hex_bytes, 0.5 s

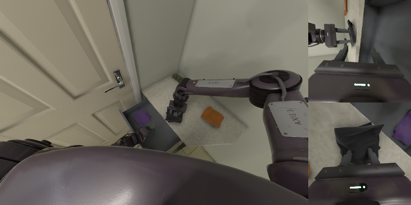R 152 672 339, 0 100 0, -97 0 25, 50. L 10 668 229, 76 34 56, -28 94 -20, 70. Base. Head 9 57. Camera 1487, 0 84 54, 100 0 0

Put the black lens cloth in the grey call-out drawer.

80480A7FF8007E53B38B18008008008008008005C5800800800800800
